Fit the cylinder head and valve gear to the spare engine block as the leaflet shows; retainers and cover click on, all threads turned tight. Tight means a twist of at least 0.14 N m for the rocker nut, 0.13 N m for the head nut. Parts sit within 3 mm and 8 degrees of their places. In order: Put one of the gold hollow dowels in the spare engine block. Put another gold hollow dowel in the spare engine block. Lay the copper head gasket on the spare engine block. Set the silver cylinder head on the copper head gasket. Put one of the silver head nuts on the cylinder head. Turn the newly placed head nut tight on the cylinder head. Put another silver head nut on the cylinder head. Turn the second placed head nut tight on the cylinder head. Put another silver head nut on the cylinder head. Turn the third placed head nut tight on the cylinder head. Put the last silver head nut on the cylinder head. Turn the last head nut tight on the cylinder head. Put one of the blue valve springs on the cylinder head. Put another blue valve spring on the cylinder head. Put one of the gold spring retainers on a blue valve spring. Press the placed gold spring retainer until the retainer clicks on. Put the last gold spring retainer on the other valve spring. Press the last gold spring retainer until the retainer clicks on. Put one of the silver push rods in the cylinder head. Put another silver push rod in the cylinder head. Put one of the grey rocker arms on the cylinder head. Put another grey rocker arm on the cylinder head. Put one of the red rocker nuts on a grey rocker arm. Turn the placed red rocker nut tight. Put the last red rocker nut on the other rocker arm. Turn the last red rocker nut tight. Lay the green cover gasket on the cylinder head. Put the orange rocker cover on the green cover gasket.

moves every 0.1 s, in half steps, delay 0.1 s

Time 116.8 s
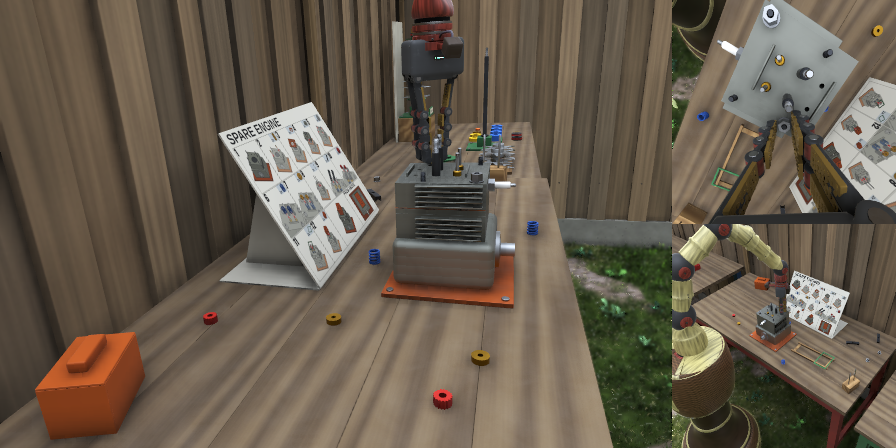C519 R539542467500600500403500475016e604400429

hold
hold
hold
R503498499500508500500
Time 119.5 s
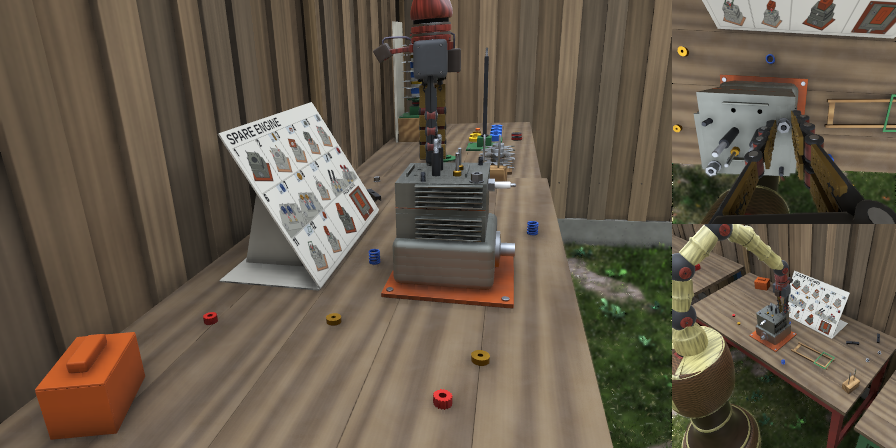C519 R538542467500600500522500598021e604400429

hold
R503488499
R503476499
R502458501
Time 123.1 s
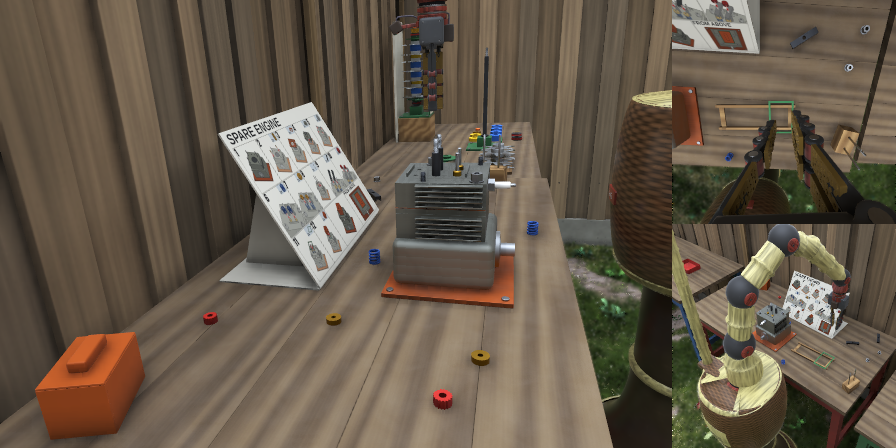C519 R554531549500600500521500598021e624395509

hold
R501504509500488500509
R499512521500472500500
R494526540500450500500
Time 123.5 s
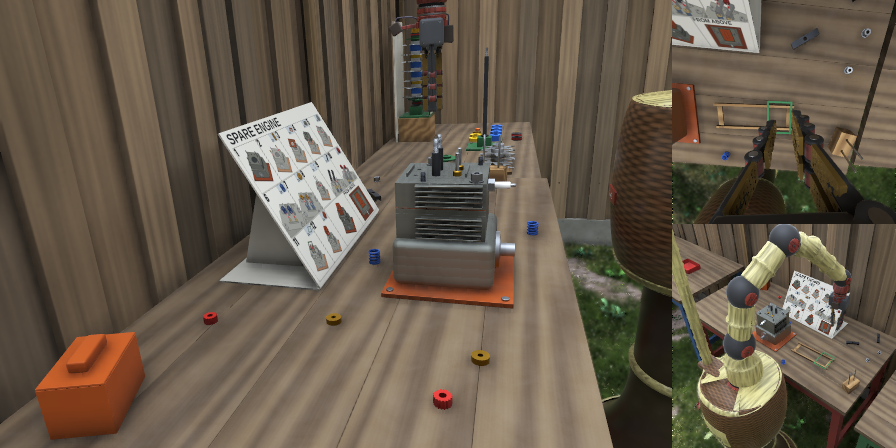C519 R553533552500600500512500599022e623396511

R490536558499428502500
R490546569499414502500
R490548573502408501500
R490548573502406501500
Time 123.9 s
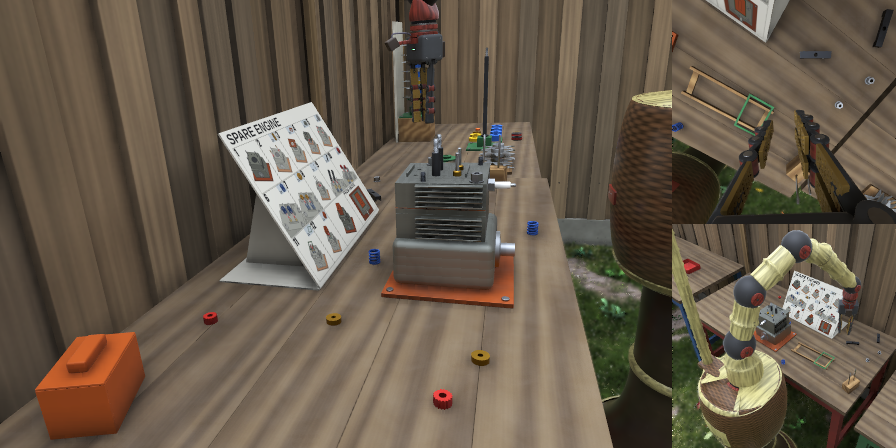C519 R551541564500600499461501592030e618402518

R488546572501404503500
R489548571501404503500
R489550571501404503500
R488554568502404501500
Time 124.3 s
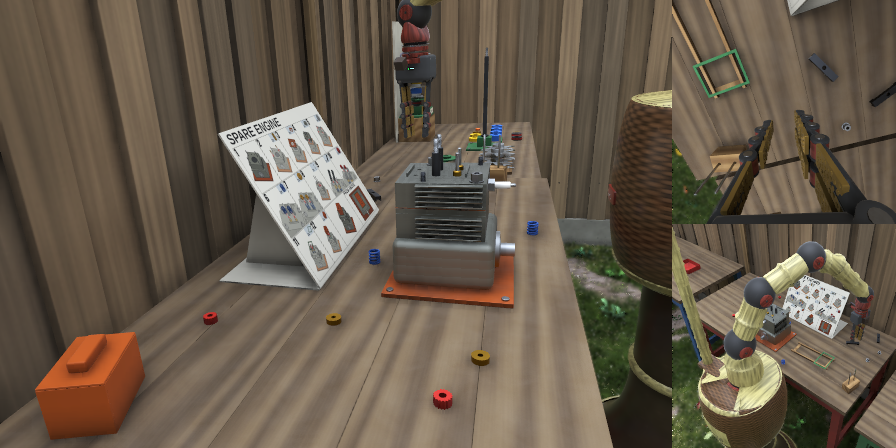C519 R548552580500600499410501544030e612413529

R488556568502406501500
R491560560501406503500
R493564555501406503500
R494566545501408503500
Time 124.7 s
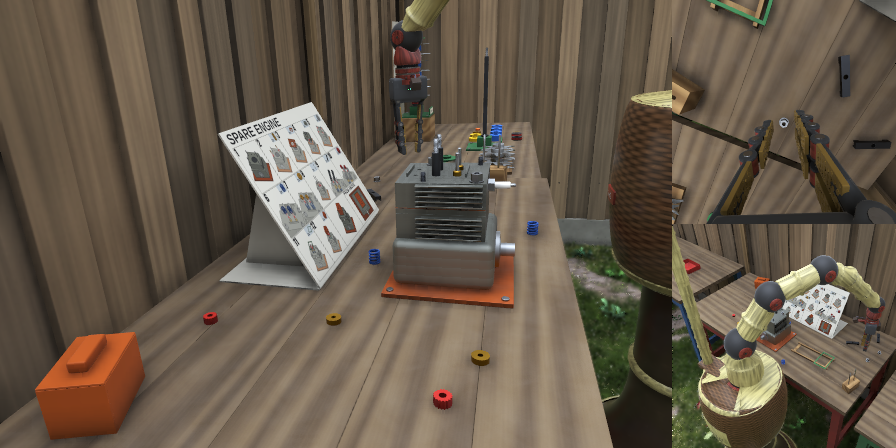C519 R545566594500600499403500476030e606427540

R494566534502414501500
R498554518504434501500
R500536506503458503500
R500518500501480503500
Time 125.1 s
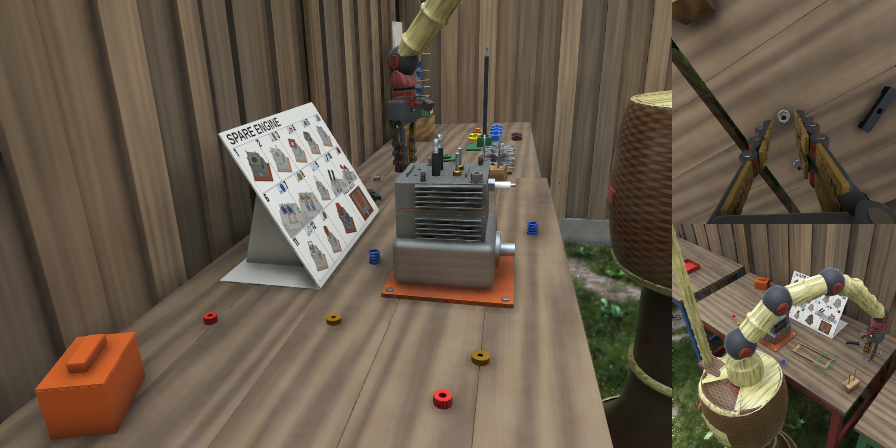C519 R544580601500600499431500428030e603440547

R501510496
R501504496
hold
hold
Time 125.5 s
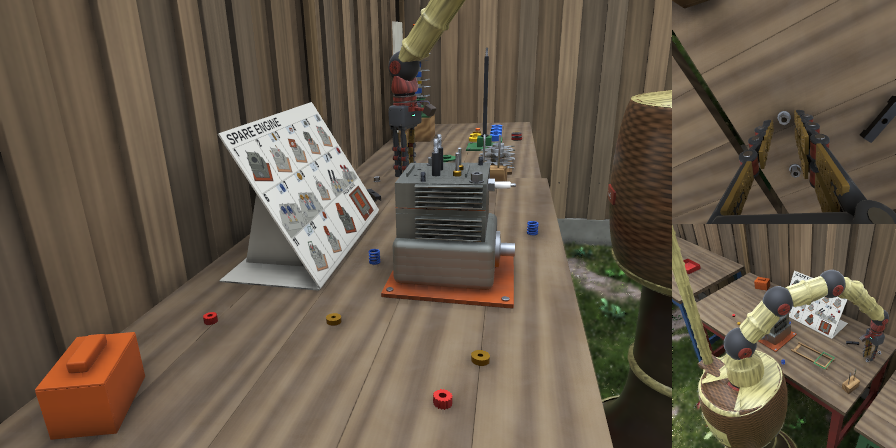C519 R544582601500600499434499424030e602443547

hold
hold
hold
R499496496
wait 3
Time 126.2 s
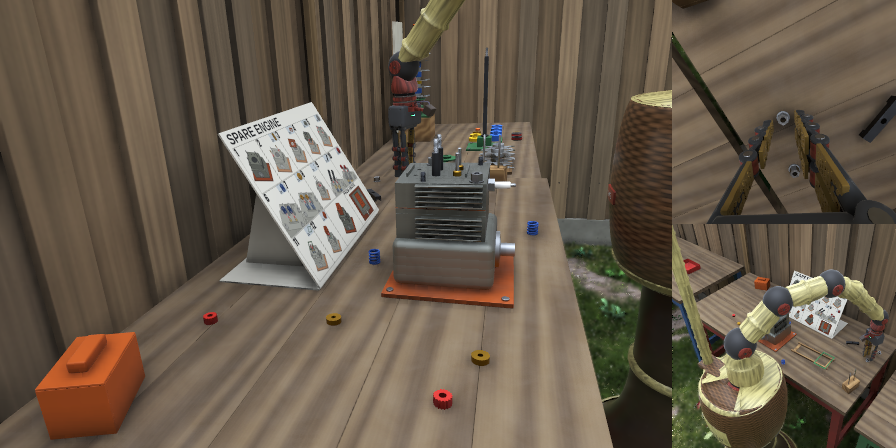C519 R544582601500600499434499425030e602443547

R506506496500496500500
R509516493500494500500
R508520495
R503516497502498501500
R501508498
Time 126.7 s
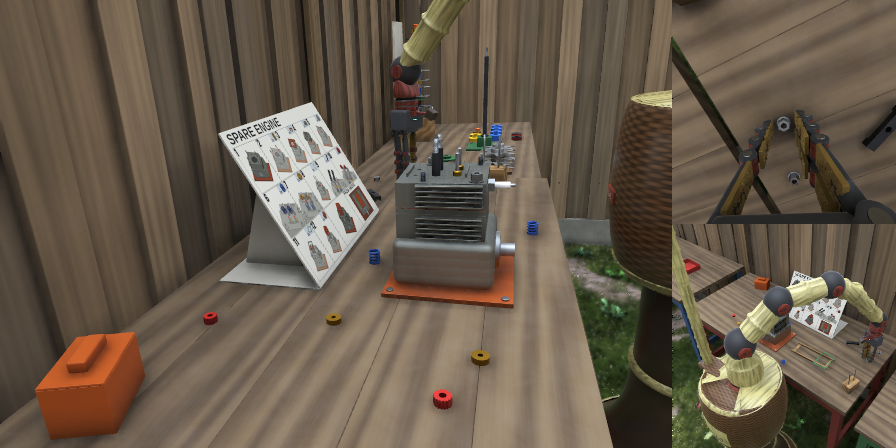C519 R545586600500600499436499423030e602445548

hold
hold
R501496496500500500478
hold
hold
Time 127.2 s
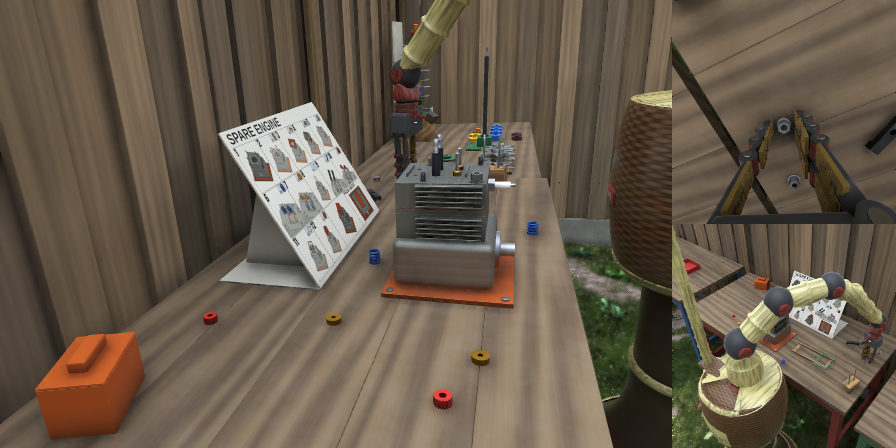C519 R545587600500600500437500422030e601445548

hold
R503496499
hold
hold
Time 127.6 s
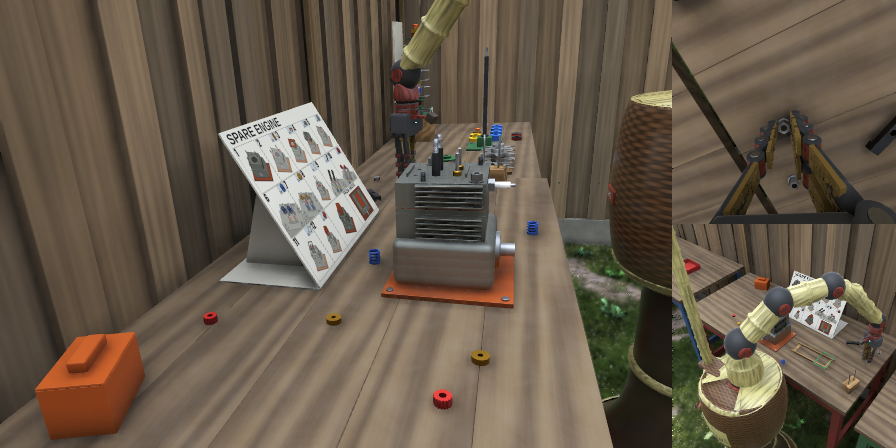C519 R545587600500600500437500422016e601445548

hold
hold
hold
hold
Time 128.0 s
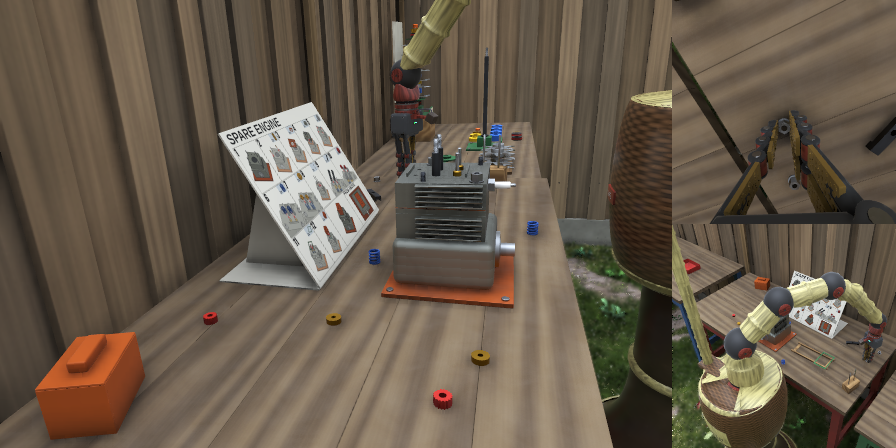C519 R545587600500600500437500422015e601445548

hold
R501482496500496500500
R501466492500490500500
R503448469500474500500
R507436441500456500500
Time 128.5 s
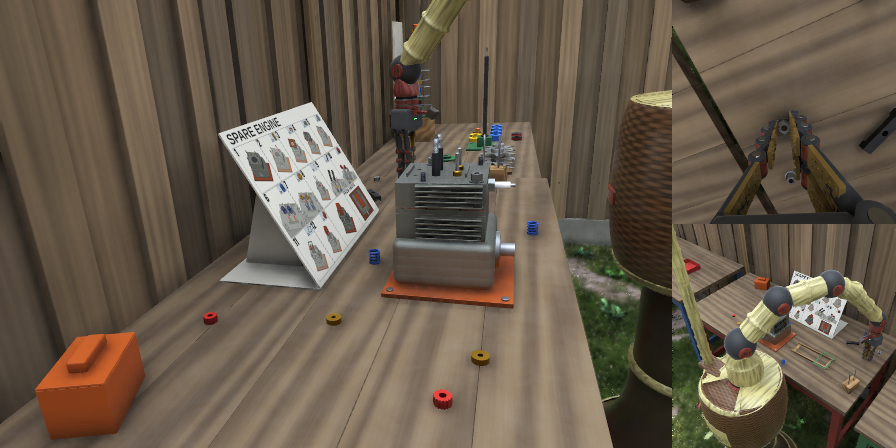C519 R545582598500600500445500417015e603440545

R508432414500440500500
R511434393500432500500
R512440385498430499500
R511446383499428497500
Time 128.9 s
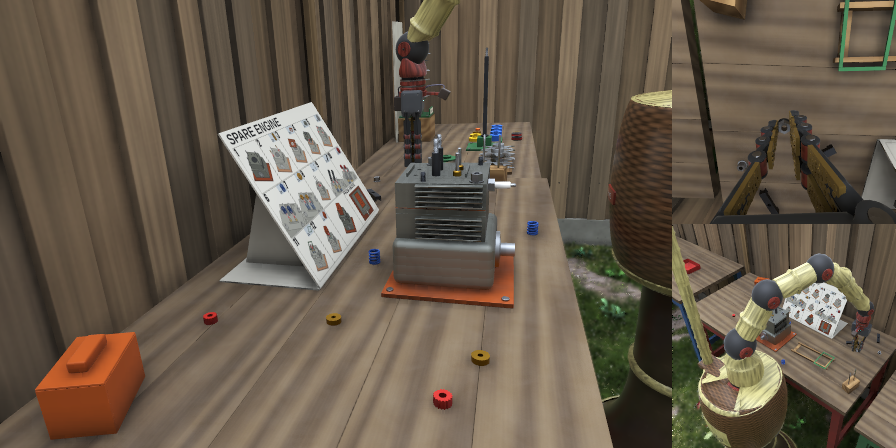C519 R547568577499600501489501401015e606423532

R512450381499428497500
R510452378498428499500
R512452379496428499500
R512454379496428499500
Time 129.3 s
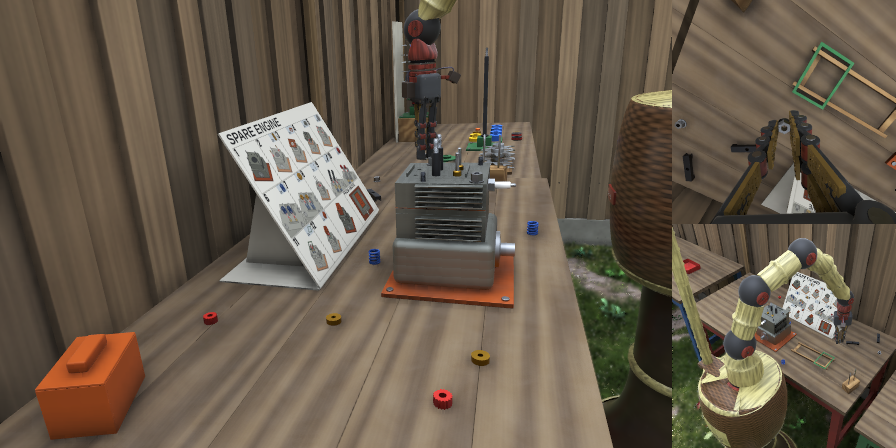C519 R549559554499600501536501407015e609412520

R512456379498430499500
R513458377498430499500
R513458377498428499500
R510458378498428499500
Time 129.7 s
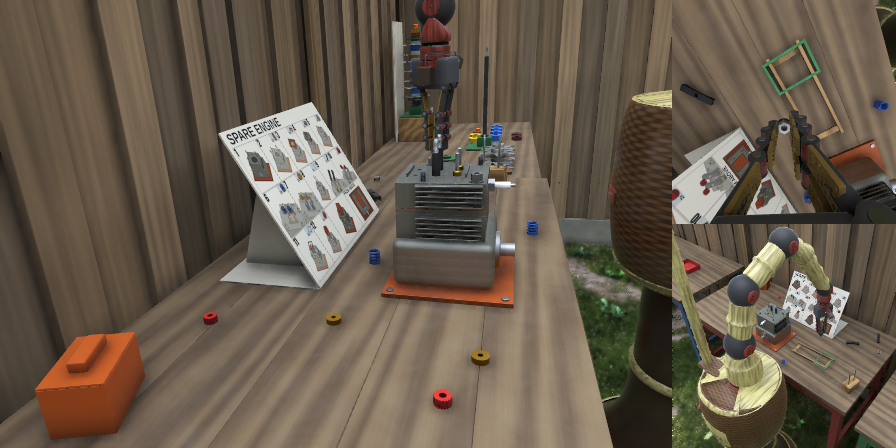C519 R552550528499600501578501438015e615402504

R510460378499428497500
R512460379497428497500
R512462379496428499500
R510462378496428501500
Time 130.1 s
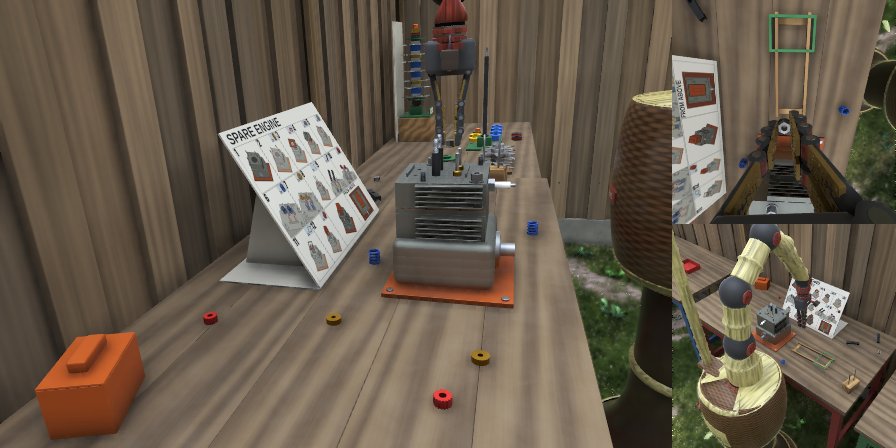C519 R554541498500600501600500493015e623393487

R512464379498428499500
R512468379498430499500
R510476385496434499500
R510484397496440499500
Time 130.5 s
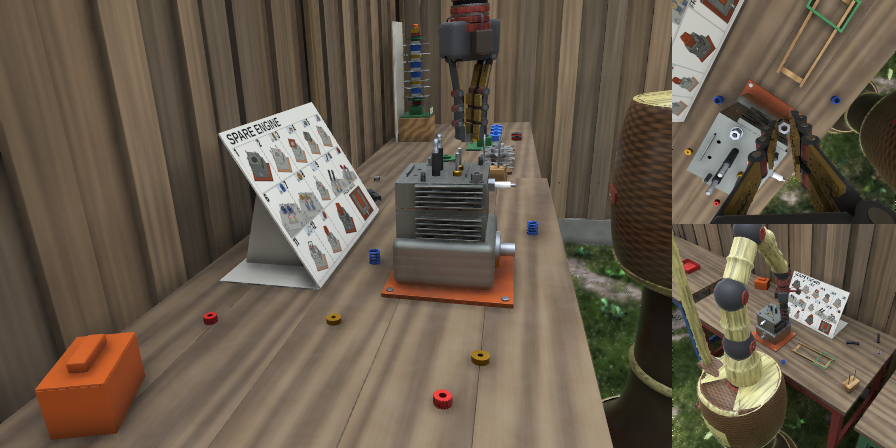C519 R556535475499600501592500538015e628390479

R508498426496456499500
R505508457498472499500
R502512482498486499500
R501510496
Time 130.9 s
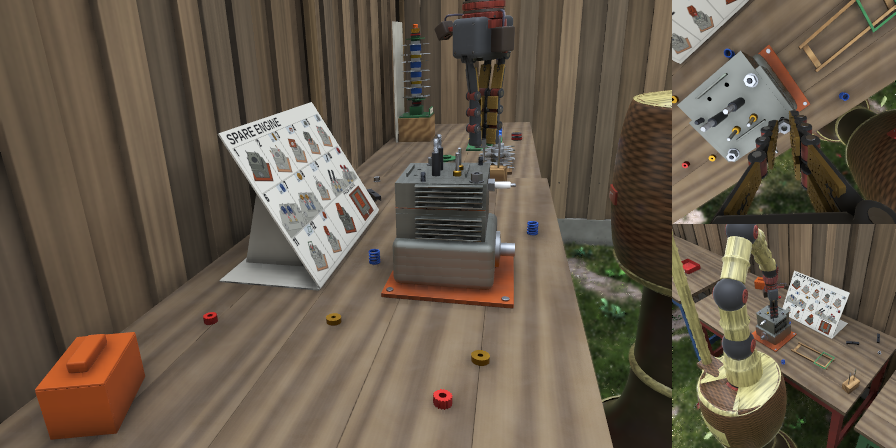C519 R558536461500600501577499564015e628390472

R502504501
hold
hold
hold
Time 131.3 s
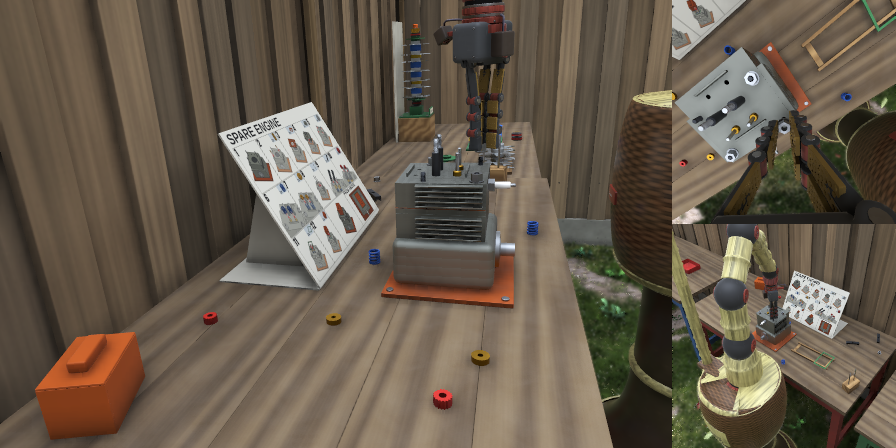C519 R558537461500600500577500564015e628391472

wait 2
R503498503
R504498506
R502498505
hold
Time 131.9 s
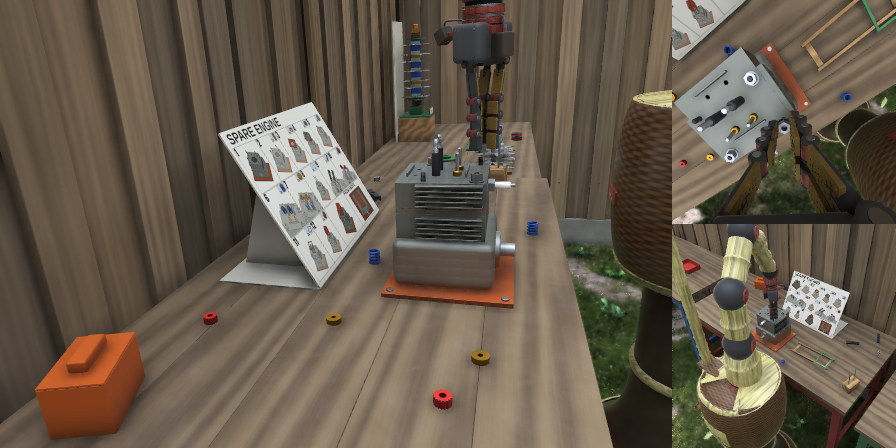C519 R558538461500600500577500564015e628391472

hold
hold
R503496497
R504498495
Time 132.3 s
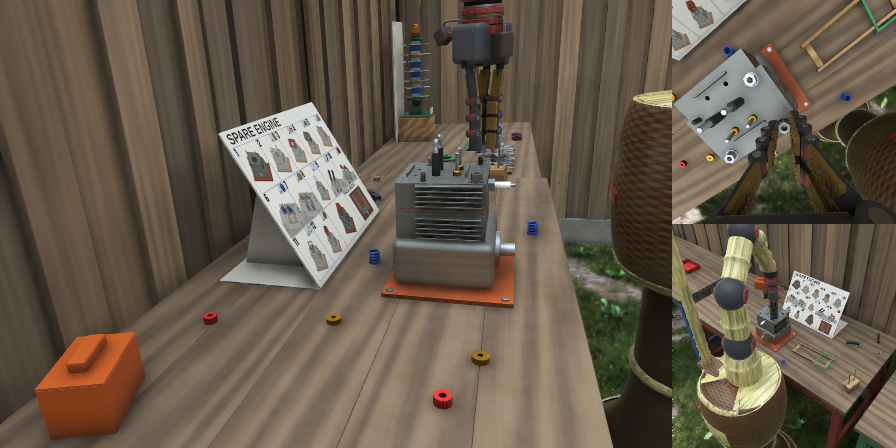C519 R557538461500600500577500564015e627391472

R503502497
R502508501
R501510503
R503510503
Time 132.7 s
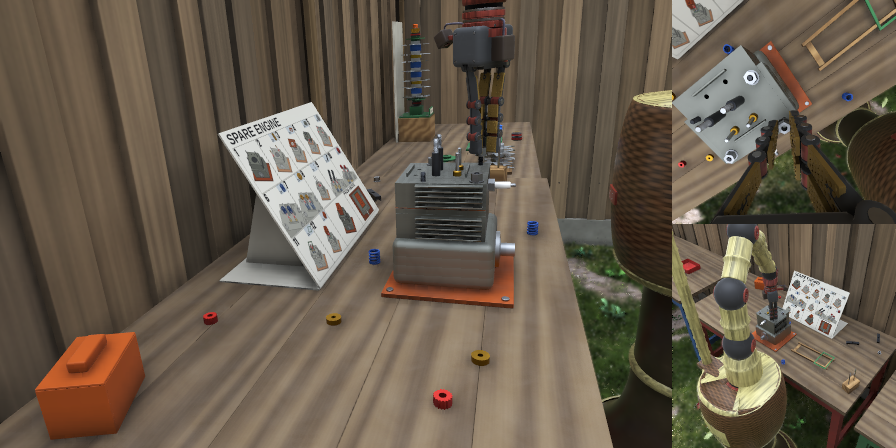C519 R557539460500600500577500564015e627391472

R504510501
R504510501
R502506501
hold
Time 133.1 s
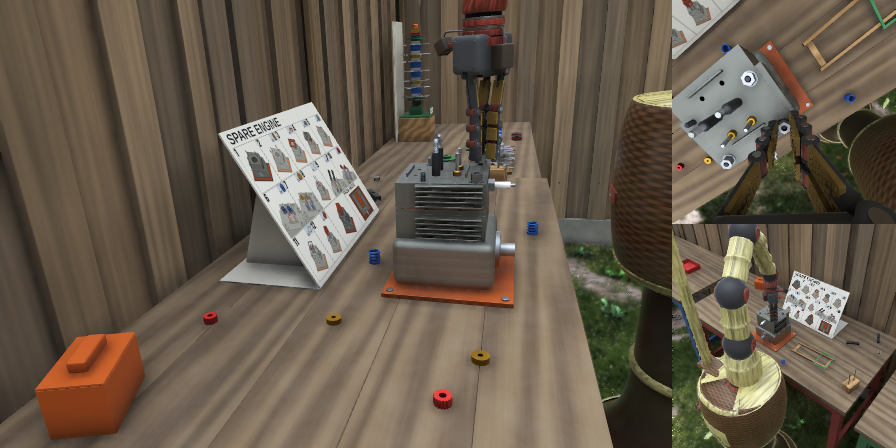C519 R557542460500600500577500564015e625393472

hold
R504498501500546500500
R504498501500592500500
R504498501500610500500
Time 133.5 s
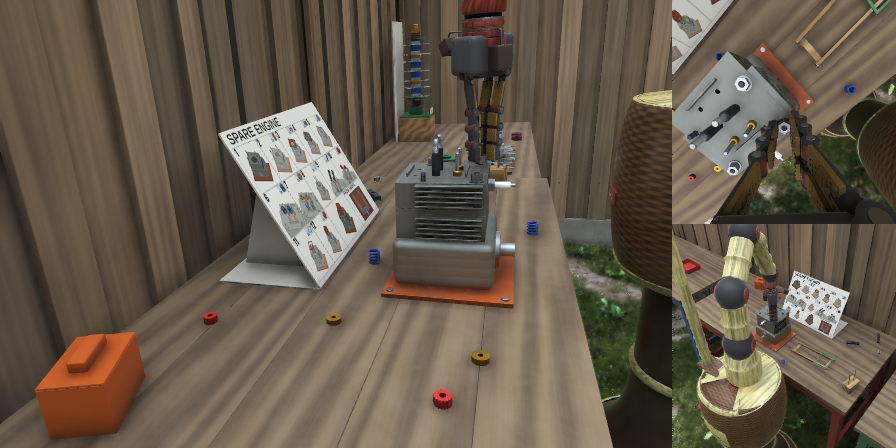C519 R557542460500600500590500544015e624393472

R504498501500612500500
R504498501502612501500
R504498499502612501500
R504498499500612500500
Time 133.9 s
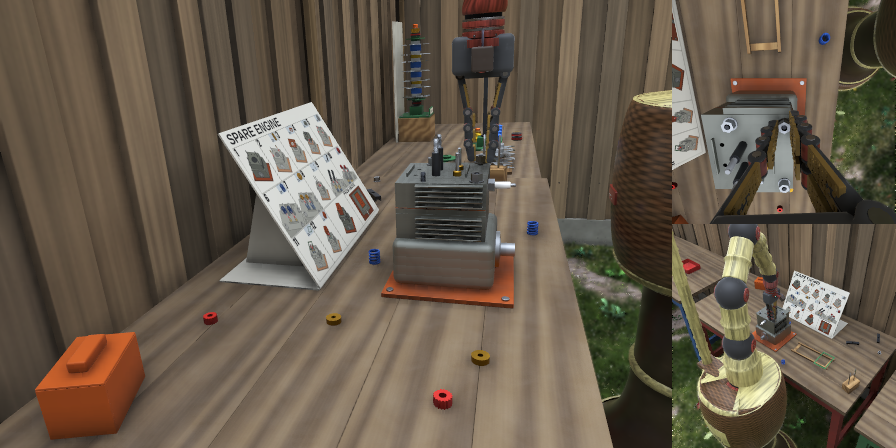C519 R557542461500600501589500454015e625393471

R504498501499612502500
R502498501500612500500
R502498501500612500500
R503498499500612500500
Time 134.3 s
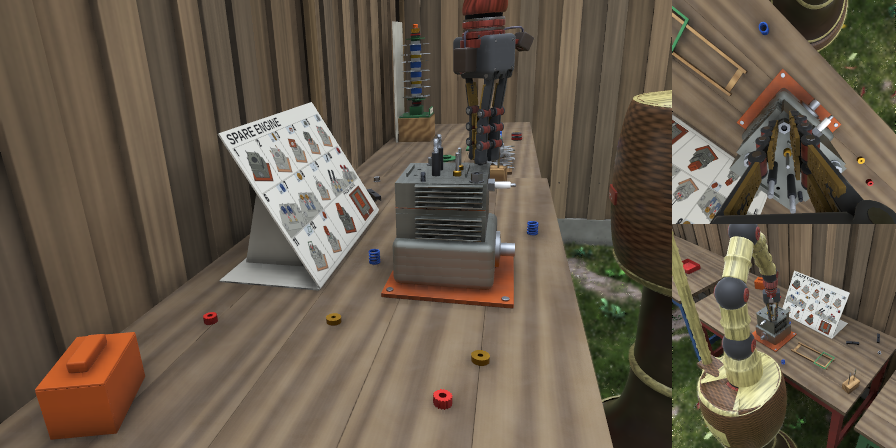C519 R558542461500600500535500406015e625393472

R503498499499612502500
R503498499499612502500
R502498501500612500500
R502498501500612500500
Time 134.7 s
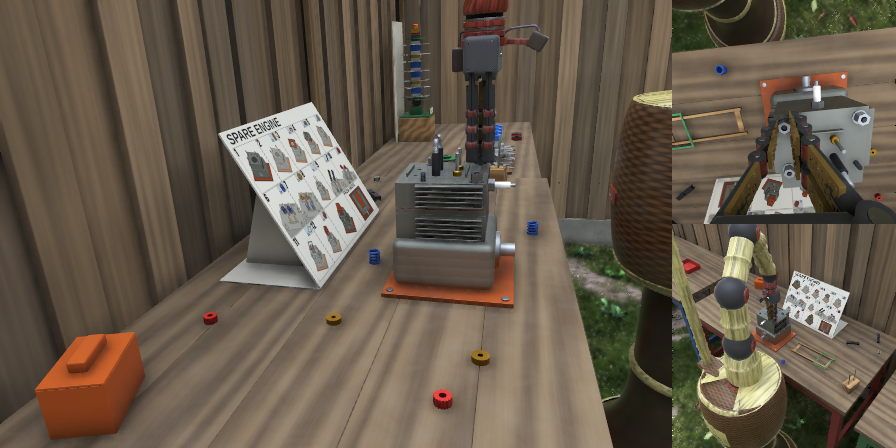C519 R558542460500600500454500411015e625393472

R502498501500612500500
R502498501500612500500
R502498501500614500500
R502498501502614501500
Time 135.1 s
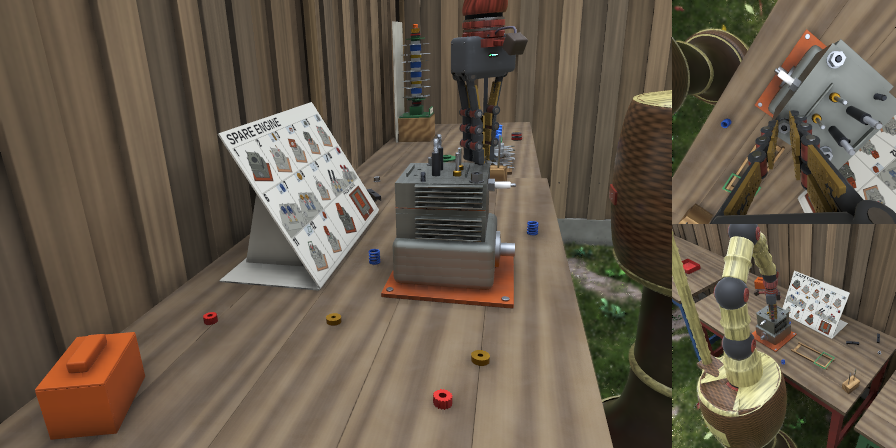C519 R558542460500600500401500485015e625393472

R502498501502612501500
R502498501500612500500
R502498501499612502500
R502498501499612502500
